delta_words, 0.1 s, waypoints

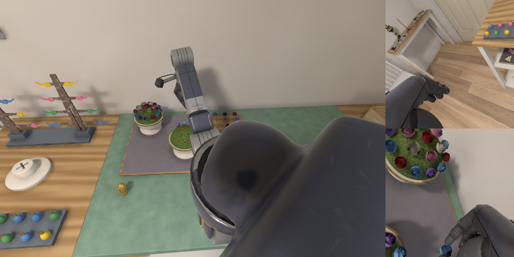R -19 486 652, 39 90 -19, -47 37 80, 7, tips 15 31 124, 15 61 125, 6 44 71, -10 40 63, -21 40 57. L -558 343 -273, 0 100 0, 87 0 -50, 96, tips 15 12 123, 21 -106 124, 4 -106 125, -13 -107 122, -28 -104 102. Base. Head -60 43. Camera 637, 0 68 73, 100 0 0

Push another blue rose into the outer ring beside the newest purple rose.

R left 87 up 17 near 45 tipnear 8 tipright 15 close 3t500503500i500498499m500500500r500500500l500500500 L near 1 tipaway 0 B500500500 E501500
